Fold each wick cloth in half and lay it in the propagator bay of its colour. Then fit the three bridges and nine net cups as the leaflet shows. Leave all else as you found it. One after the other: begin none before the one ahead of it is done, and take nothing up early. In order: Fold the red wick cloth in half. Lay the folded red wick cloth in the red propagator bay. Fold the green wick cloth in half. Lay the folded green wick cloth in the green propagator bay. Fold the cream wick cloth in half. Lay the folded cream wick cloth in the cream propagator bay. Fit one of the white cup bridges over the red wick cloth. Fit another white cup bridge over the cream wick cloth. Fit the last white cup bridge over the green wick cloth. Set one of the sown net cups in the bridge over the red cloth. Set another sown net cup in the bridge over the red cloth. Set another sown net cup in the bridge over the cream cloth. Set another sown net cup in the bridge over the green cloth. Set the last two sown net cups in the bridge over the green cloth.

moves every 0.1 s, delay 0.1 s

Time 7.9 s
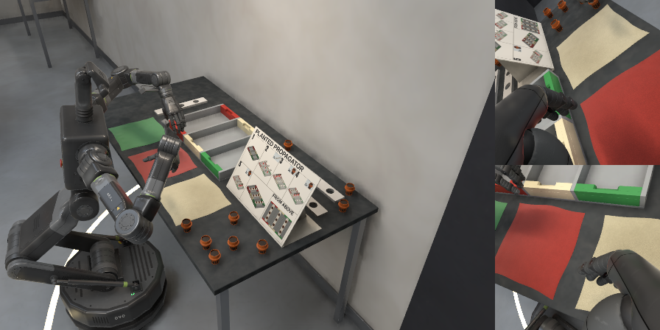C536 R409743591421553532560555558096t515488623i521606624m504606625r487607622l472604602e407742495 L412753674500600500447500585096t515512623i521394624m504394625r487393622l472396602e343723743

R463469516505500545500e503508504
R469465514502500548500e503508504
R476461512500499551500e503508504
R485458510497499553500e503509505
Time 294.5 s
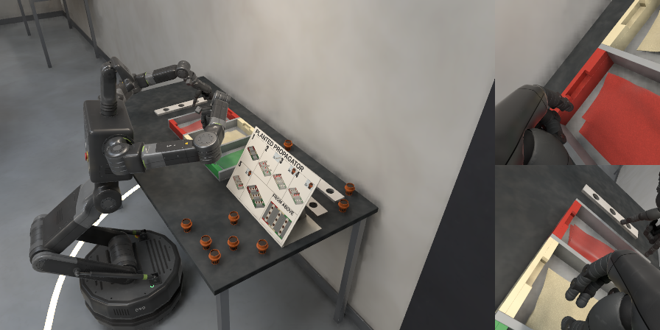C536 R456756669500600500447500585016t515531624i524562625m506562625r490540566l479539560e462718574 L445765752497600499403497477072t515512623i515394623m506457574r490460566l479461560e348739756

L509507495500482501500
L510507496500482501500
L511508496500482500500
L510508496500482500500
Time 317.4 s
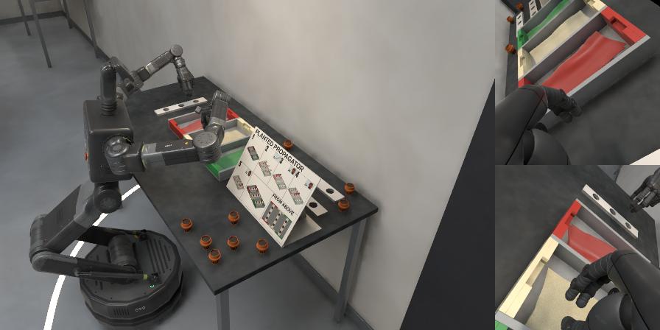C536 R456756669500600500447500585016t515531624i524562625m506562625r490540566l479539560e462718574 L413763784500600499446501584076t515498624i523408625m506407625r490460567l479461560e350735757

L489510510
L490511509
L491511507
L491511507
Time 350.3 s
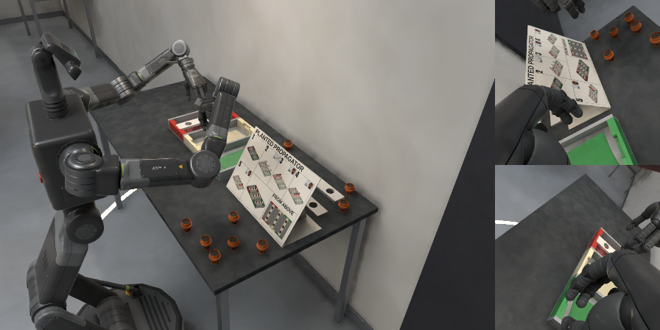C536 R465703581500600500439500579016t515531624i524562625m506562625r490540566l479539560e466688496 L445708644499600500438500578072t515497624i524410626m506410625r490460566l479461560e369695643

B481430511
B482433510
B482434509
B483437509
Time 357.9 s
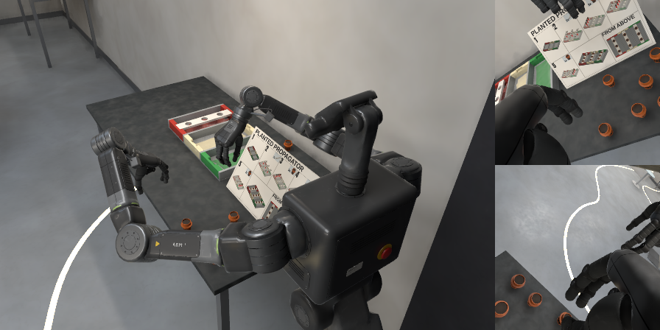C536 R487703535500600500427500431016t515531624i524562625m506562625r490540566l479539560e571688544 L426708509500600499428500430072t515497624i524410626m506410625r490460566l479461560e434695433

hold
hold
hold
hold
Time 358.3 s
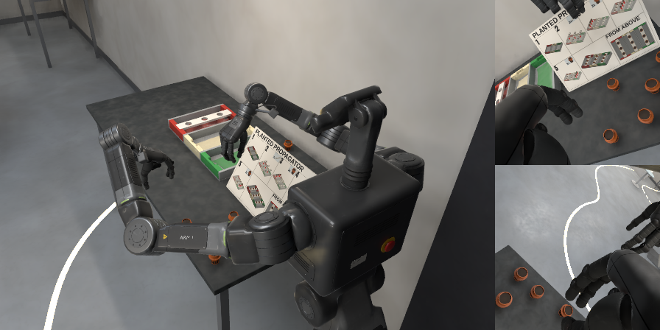C536 R489703538500600500427500431016t515531624i524562625m506562625r490540566l479539560e573688548 L428708512500600499428500430072t515497624i524410626m506410625r490460566l479461560e436695436

hold
hold
hold
hold
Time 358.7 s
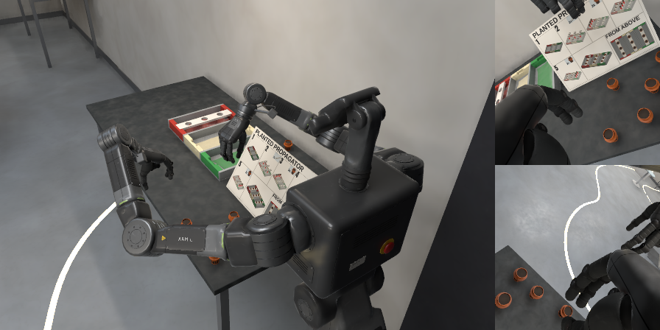C536 R489703539500600500427500431016t515531624i524562625m506562625r490540566l479539560e573688547 L428708513500600499428500431072t515497624i524410626m506410625r490460566l479461560e436695437

hold
hold
hold
R506499504t500495500i500505500m500505500
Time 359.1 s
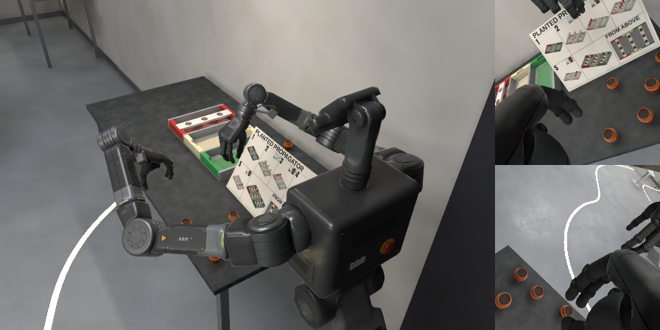C536 R489703538500600500427500431016t515531624i524562625m506562625r490540566l479539560e573688547 L427708512501600500428500430072t515497624i524410626m506410625r490460566l479461560e436695437

R510499508500501500500t500490500i500511500m500511500
R515499513t500485500i500516500m500516500
R518500516500502500500t500482500i500518500m500518500
R521500518500502500500t500483500i500516500m500516500
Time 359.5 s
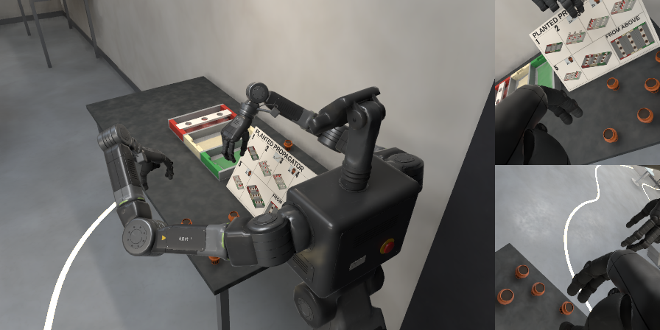C536 R492703541500600500427500432035t515522625i524572625m506572625r490540566l479539560e576688548 L428708513501600499428500431072t515497624i524410626m506410625r490460566l479461560e436695437

R522499520500502500500m500511500
R523499520500502500500
R523500520500502500500
R523500520500502500500
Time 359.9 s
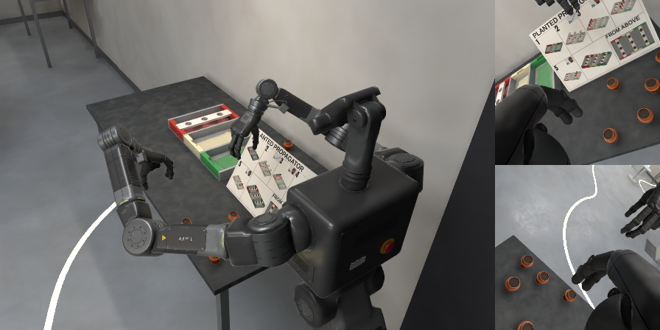C536 R500703549500600500425500434067t515506625i524587625m506588625r490540566l479539560e582689551 L428708512500600499428500431072t515497624i524410626m506410625r490460566l479461560e436695437

R522499521500502500500
R523499521500502500500
R523500521500502500500
R523500520500502500500
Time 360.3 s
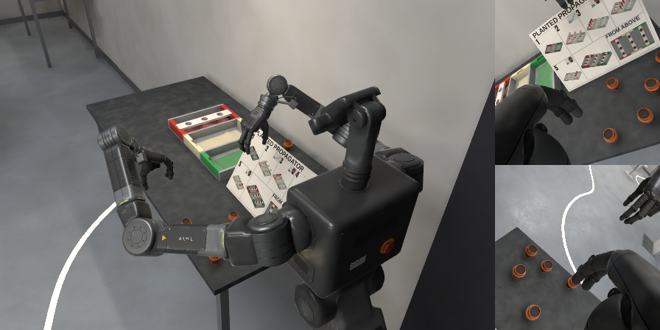C536 R508703557500600500423500436068t515505625i524588625m506588625r490540566l479539560e589690552 L428708512501600499428500431072t515497624i524410626m506410625r490460566l479461560e436695437

R522499520500502500500
R523499520500502500500
R523500520500502500500
R523500520500502500500
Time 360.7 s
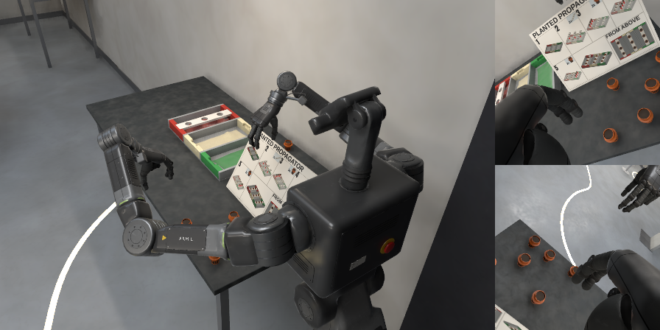C536 R517704565500600500421500438068t515505625i524588625m506588625r490540566l479539560e595690553 L428708512501600499428500430072t515497624i524410626m506410625r490460566l479461560e436695437

R523500521500503500500e515496502
R522500520e514494502
R522501519500502500500
R522501517500502500500
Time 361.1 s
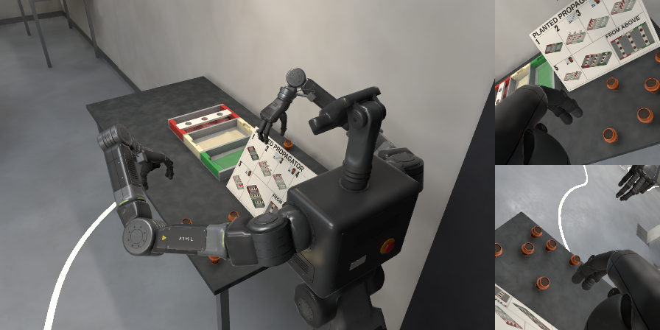C536 R525704574500600500419500441068t515505625i524588625m506588625r490540566l479539560e602688554 L428708512500600499428500430072t515497624i524410626m506410625r490460566l479461560e436695437

R523502517500502500500
R523502516500502500500
R523502516500502500500
R524503515500502499500
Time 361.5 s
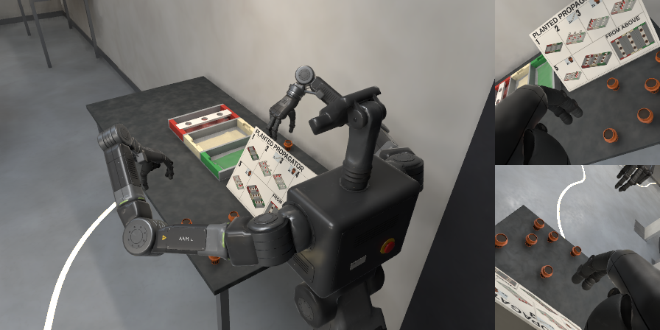C536 R534705581499600500418499443068t515505625i524588625m506588625r490540566l479539560e607688554 L428708513500600499428500431072t515497624i524410626m506410625r490460566l479461560e436695437

R524503515500502499500
R523503514501502500500
R523503514501503500500
R523503514
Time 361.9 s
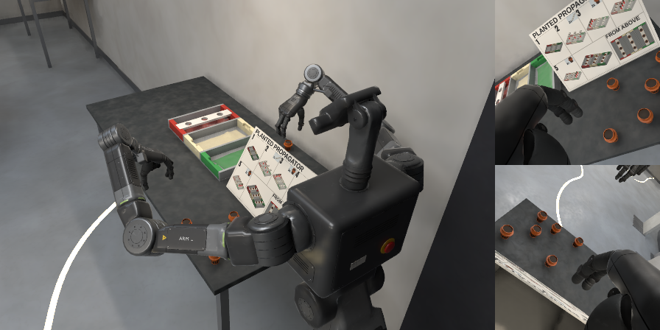C536 R543707587500600500416500446068t515505625i524588625m506588625r490540566l479539560e611688554 L428708513500600499428500431072t515497624i524410626m506410625r490460566l479461560e436695437

R523504514500502500500
R521506513500502500500
R519508511500502500500
R516511510
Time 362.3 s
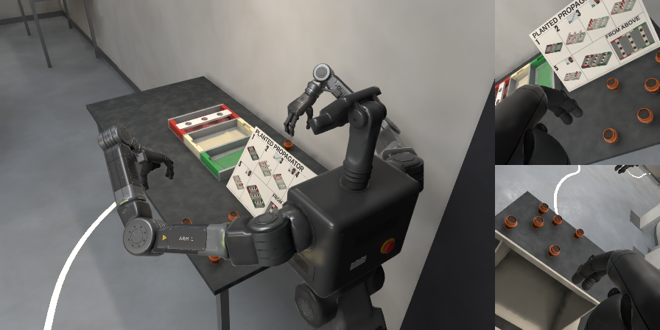C536 R551709593500600500415500448068t515505625i524588625m506588625r490540566l479539560e616688554 L428708513500600499428500431072t515497624i524410626m506410625r490460566l479461560e436695437

R514514508500501500500
R511517506
R509519503
R508521502
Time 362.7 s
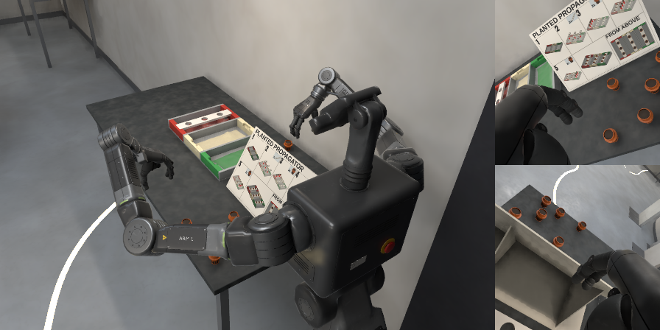C536 R557714597500600500414500450068t515505625i524588625m506588625r490540566l479539560e618690553 L428708513500600499428500431072t515497624i524410626m506410625r490460566l479461560e436695437

R508523502
R507523502
R506523501
R505522501e503506498
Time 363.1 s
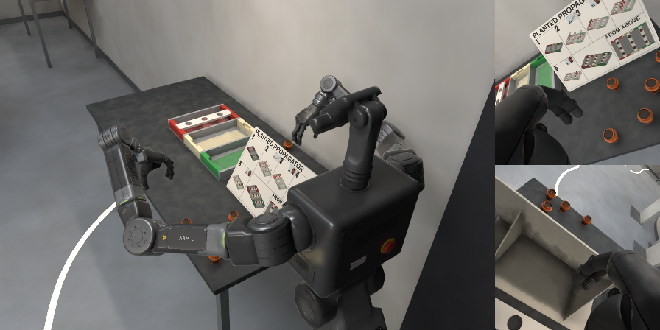C536 R560724598500600500414500450068t515505625i524588625m506588625r490540566l479539560e620693552 L428708513500600499428500431072t515497624i524410626m506410625r490460566l479461560e436695437

R504522500
R503521499
R502521498
R501521498
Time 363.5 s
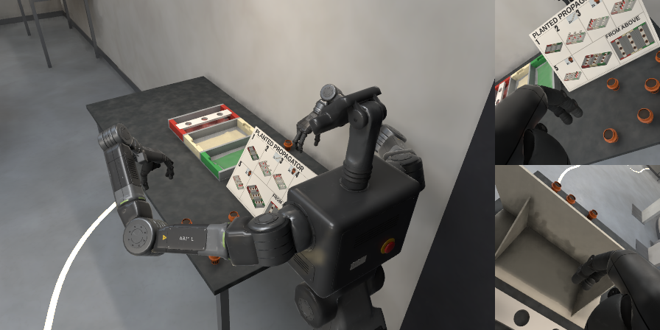C536 R561733598500600500414500450068t515505625i524588625m506588625r490540566l479539560e621696551 L428708513500600499428500431072t515497624i524410626m506410625r490460566l479461560e436695437

R500521498
R500522497
R500521497
R500521497
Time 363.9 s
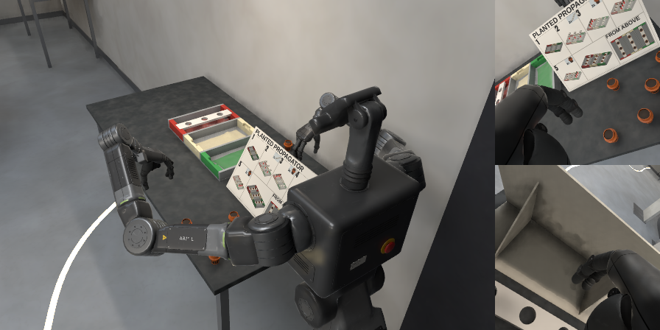C536 R561742598500600500414500450068t515505625i524588625m506588625r490540566l479539560e621700550 L428708513500600499428500431072t515497624i524410626m506410625r490460566l479461560e436695437

R500521497
R500520497
R501518498
R501515498
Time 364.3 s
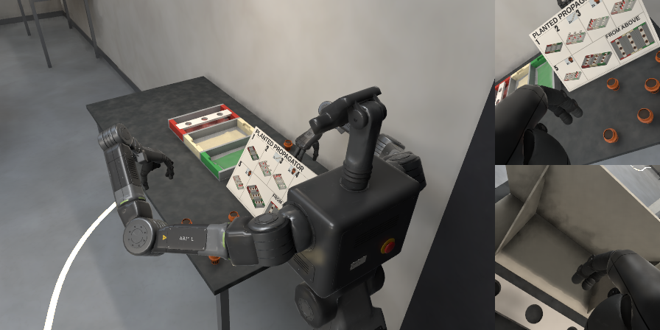C536 R561750597500600500414500450068t515505625i524588625m506588625r490540566l479539560e621704548 L428708513500600499428500431072t515497624i524410626m506410625r490460566l479461560e436695437

R501510498
R500505498
hold
hold
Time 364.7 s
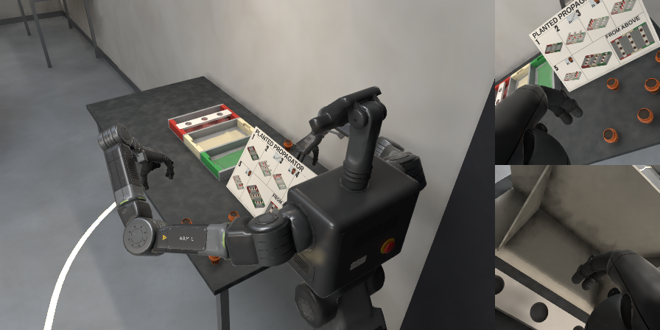C536 R561755597500600500414500450068t515505625i524588625m506588625r490540566l479539560e621706548 L428708513500600499428500431072t515497624i524410626m506410625r490460566l479461560e436695437

hold
R500502499t500502500i500499500m500499500
R499506498t501508500i499496500m500496500r500500499l500500499
R498510497t500503500i500499500m500498500r500499500l500501500
R497513496t500499500r500500501l500500501
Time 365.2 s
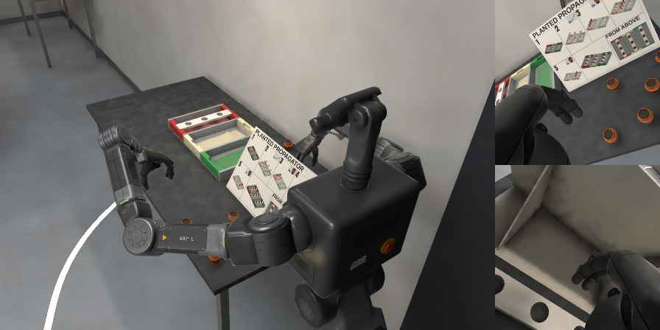C536 R561757597500600500414500450065t515507625i524587625m506587625r490540566l479539559e620706547 L428708513500600499428500431072t515497624i524410626m506410625r490460566l479461560e436695437

R497515496t500497500m500501500r500500501l500500501
R497517496
R496518496
R496518496
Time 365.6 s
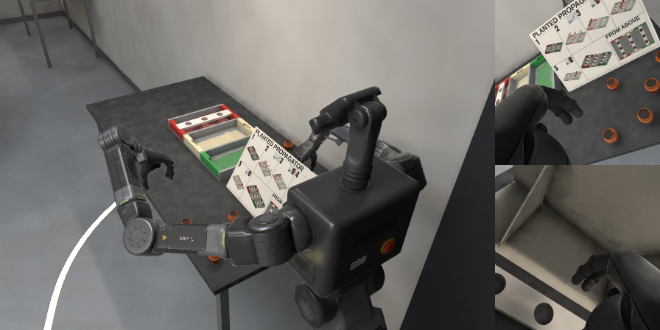C536 R560763596500600500414500450064t515507625i524586625m506587625r490540566l478539560e619709547 L428708513500600499428500431072t515497624i524410626m506410625r490460566l479461560e436695437

R496517496
R497516497
R498516497
R499515497
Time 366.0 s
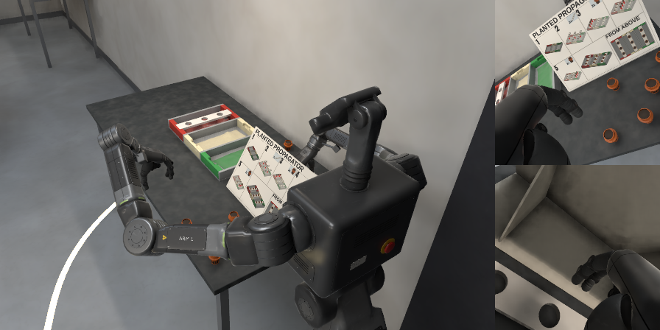C536 R558770595500600500414500450064t515507625i524587625m506587625r490540566l478539560e616711546 L428708513500600499428500431072t515497624i524410626m506410625r490460566l479461560e436695437

R499514498
R499512499
R500512499501499500500
R500512498
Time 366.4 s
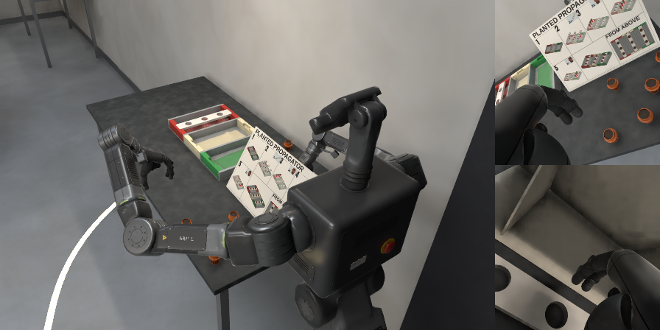C536 R557776594500600500414500450064t515507625i524587625m506587625r490540566l478539560e614713545 L428708513500600499428500431072t515497624i524410626m506410625r490460566l479461560e436695437

R501512498
R500512499
R500511499
R500509499
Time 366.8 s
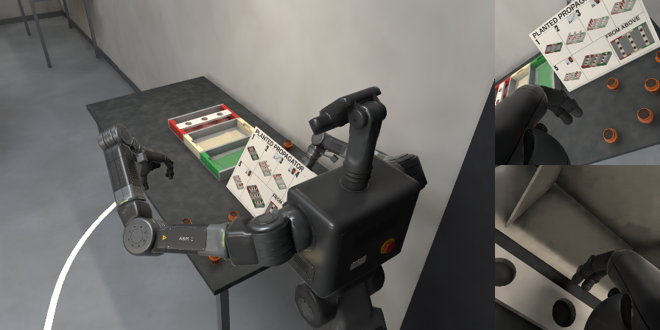C536 R557782594500600500414500449064t515507625i524587625m506587625r490540566l478539560e611715544 L428708513500600499428500431072t515497624i524410626m506410625r490460566l479461560e436695437

R501507499
R501505499
R500504499
R501503500
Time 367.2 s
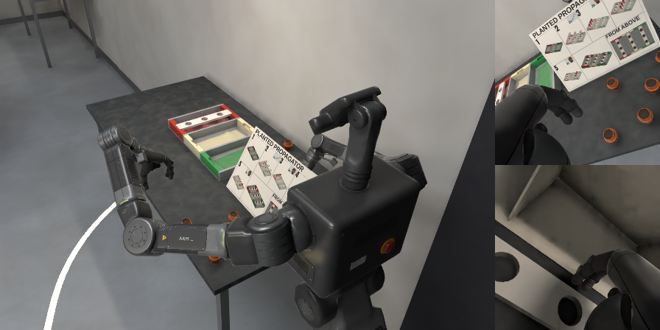C536 R557785594500600500414500449064t515507625i524587625m506587625r490540566l478539560e609715544 L428708513500600499428500431072t515497624i524410626m506410625r490460566l479461560e436695437

R501503500
R501502499
R500501499
R500501499
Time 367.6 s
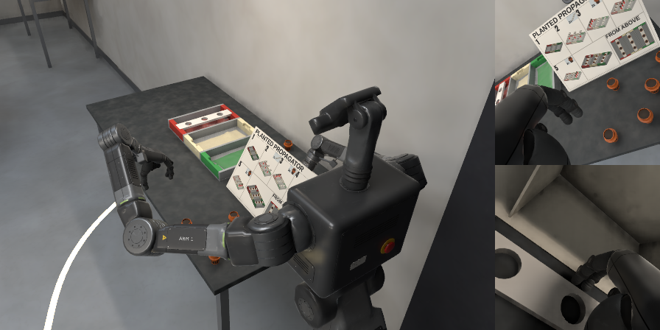C536 R557787594500600500414500449064t515507625i524587625m506587625r490540566l478539560e608716544 L428708513500600499428500431072t515497624i524410626m506410625r490460566l479461560e436695437

hold
hold
hold
Rt500504500i500495500m500495500
hold
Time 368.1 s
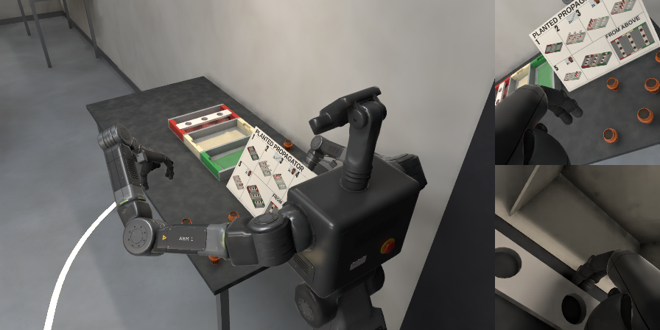C536 R557787594500600501414500449064t515507625i524586625m506587625r490540566l478539560e607716544 L428708513500600499428500431072t515497624i524410626m506410625r490460566l479461560e436695437

Rt500504500i500495500
Rt500504500i500495500m500495500
Rt500504500i500495500m500495500
Rt500504500i499500500m500501500
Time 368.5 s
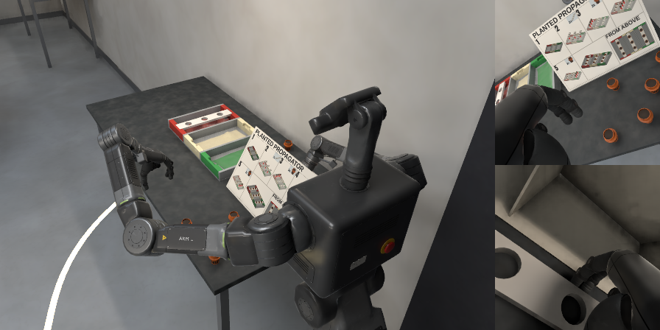C536 R557787594500600500414500449054t515512625i524581626m506581625r490540566l478539560e607716544 L428708513500600499428500430072t515497624i524410626m506410625r490460566l479461560e436695437

Rt500499500i500501500m500502500
Rt500507499i499496499m500496499r500500499l501500499
Rt501515498i499491499m500491499r500500497l501500497
Rt501522497i499488499m500488498
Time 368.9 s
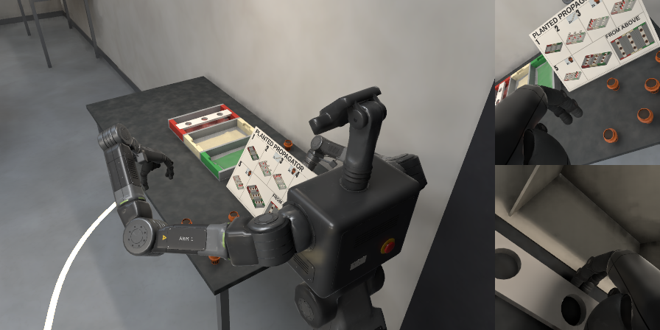C536 R557787594500600500414500449051t515514624i524580625m506580625r490540566l479539560e607716544 L428708513500600499428500431072t515497624i524410626m506410625r490460566l479461560e436695437

Rt501520497r500500497
Rt501522496i499488499m499488498r500500497l501500497
Rr500500497
Rr500500497
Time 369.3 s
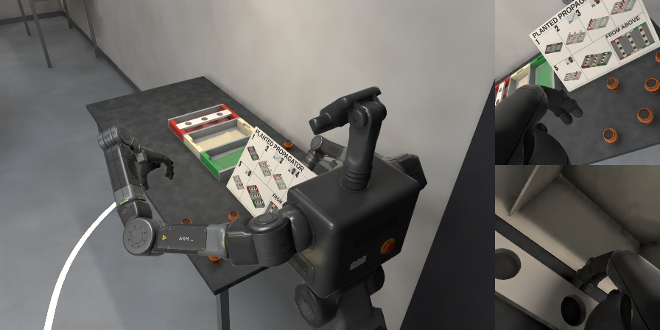C536 R557787594500600500414500449049t515515624i523579626m506579625r490540562l479539556e607716544 L428708513500600499428500431072t515497624i524410626m506410625r490460566l479461560e436695437

Rr500500497l500500498
hold
Rm500489497r500501497l500500498
hold
R501497499
R501496499r499501499l500501499
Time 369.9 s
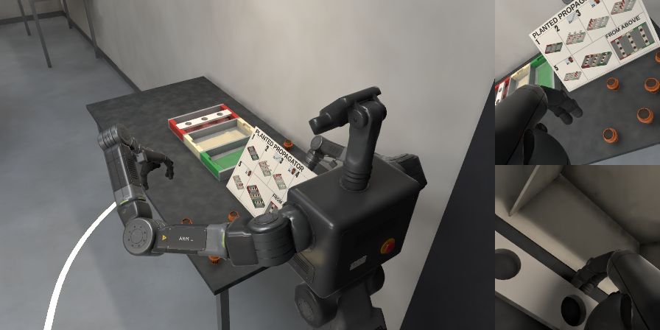C536 R557787594500600500414500449048t515515624i523579626m506579625r490540558l479539553e607716544 L428708513500600499428500431072t515497624i524410626m506410625r490460566l479461560e436695437

R501493499
R501491499e504495503
R501490499r500501499l500501499e505495503
R501489499
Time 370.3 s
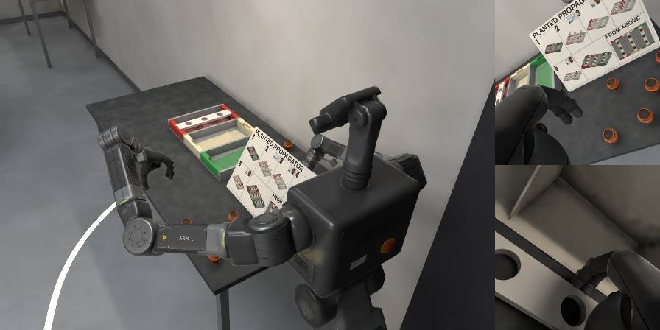C536 R557785594500600500414500449048t515515624i523579626m506579625r490541557l479540552e609715544 L428708513500600499428500431072t515497624i524410626m506410625r490460566l479461560e436695437

R501488499
R501487499r500502499l500501500
R502485500
R502483500
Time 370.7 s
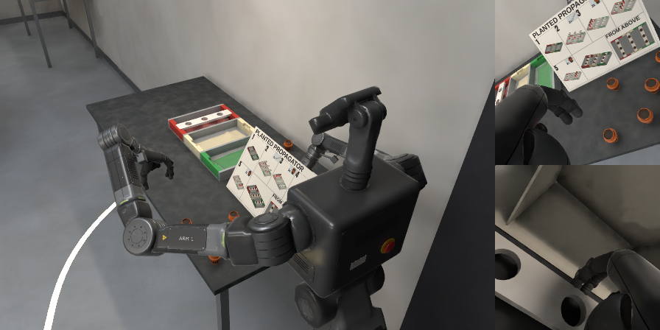C536 R557781594500600501414500449048t515515624i523579626m506579625r490543556l478541551e612714545 L428708513500600499428500431072t515497624i524410626m506410625r490460566l479461560e436695437

R502481500
R502480500
R502480500
R502479500
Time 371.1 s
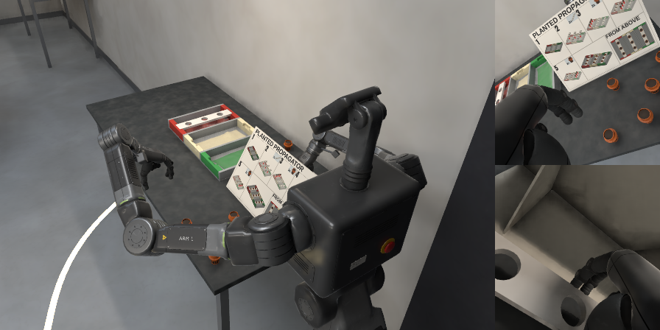C536 R558774594500600501414500449048t515515624i523579626m506579625r490543556l478542551e615712545 L428708513500600499428500431072t515497624i524410626m506410625r490460566l479461560e436695437

R503479500499500500500
R502479500
R502478500
R502477500
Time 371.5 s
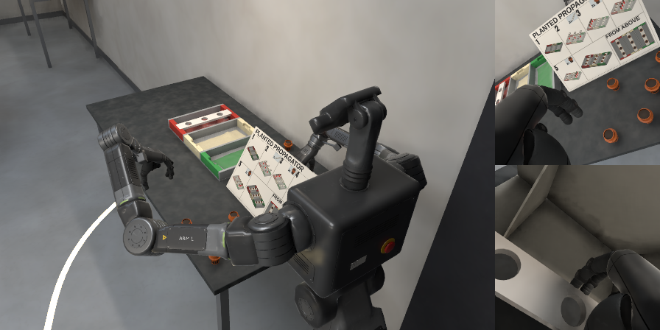C536 R559767595500600500414500449048t515515624i523579626m506579625r490543556l478542551e617710546 L428708513500600499428500431072t515497624i524410626m506410625r490460566l479461560e436695437

R502476500
R501475499
R501474500
R501473499
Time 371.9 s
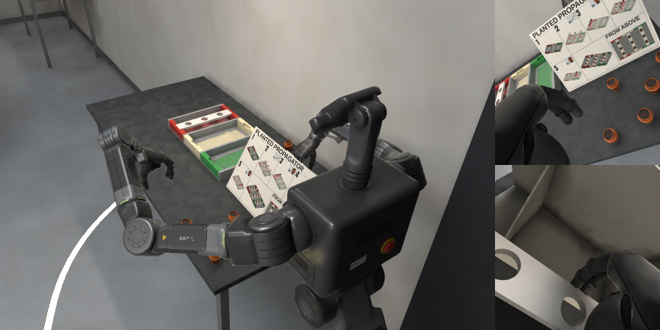C536 R559758595500600500414500449048t515515624i523579626m506579625r490543556l478542551e620707547 L428708513500600499428500431072t515497624i524410626m506410625r490460566l479461560e436695437

R501474499e505488504
R501474499
R502474500
R501473500
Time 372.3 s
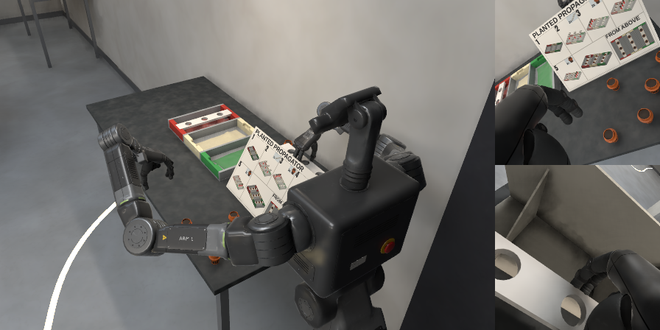C536 R559748595500600500414500449048t515515624i523579626m506579625r490543556l478542551e622703548 L428708513500600499428500431072t515497624i524410626m506410625r490460566l479461560e436695437

R501474499
R501473499
R501474499
R501473500
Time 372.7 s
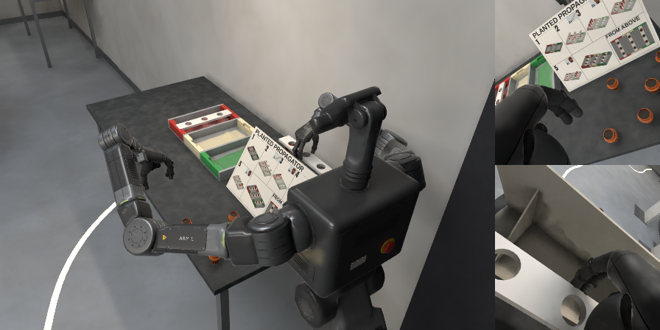C536 R560738596500600500414500449048t515515624i523579626m506579625r490543556l478542551e623700549 L428708513500600499428500431072t515497624i524410626m506410625r490460566l479461560e436695437

R500474499
R499474498
R497476496
R495476495
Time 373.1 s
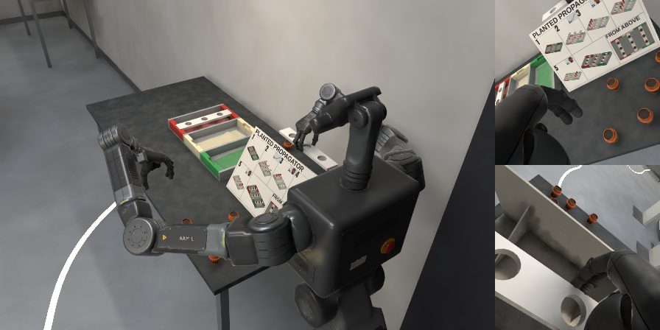C536 R560728596500600500414500449048t515515624i523579626m506579625r490543556l478542551e622696551 L428708513500600499428500431072t515497624i524410626m506410625r490460566l479461560e436695437

R492477494
R490478493
R489479491
R487479490
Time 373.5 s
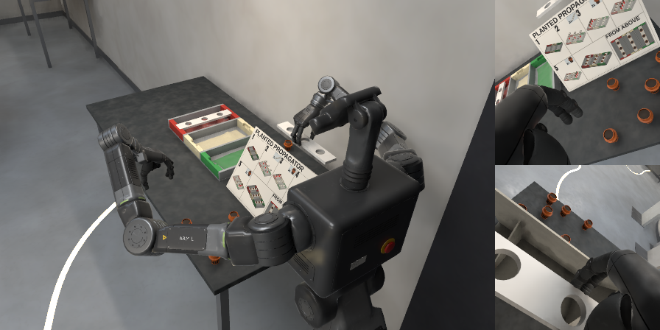C536 R556720593500600500414500449048t515515624i523579626m506579625r490543556l478542551e621694552 L428708513500600499428500431072t515497624i524410626m506410625r490460566l479461560e436695437

R487480490
R486481490
R485483489
R484485488500499500500
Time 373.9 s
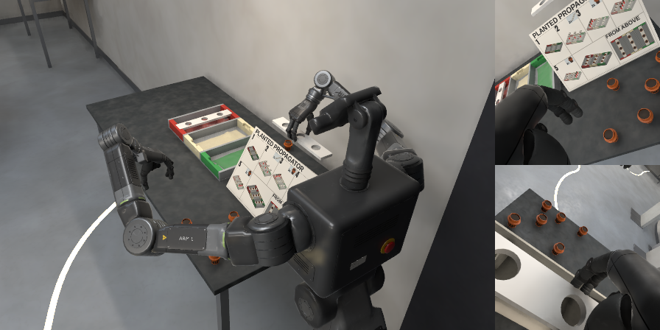C536 R551713590500600500414500449048t515515624i523579626m506579625r490543556l478542551e618692553 L428708513500600499428500431072t515497624i524410626m506410625r490460566l479461560e436695437

R483488487
R481491486e491497501
R480494485e492498501
R479496484
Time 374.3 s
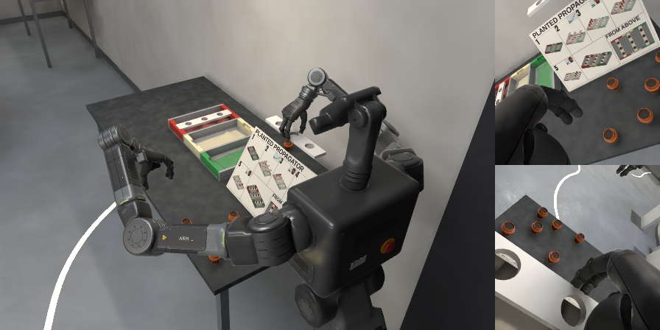C536 R543709585500600500415500448048t515515624i523579626m506579625r490543556l478542551e615690553 L428708513500600499428500431072t515497624i524410626m506410625r490460566l479461560e436695437

R478498484
R478498484
R478499484
R478499483
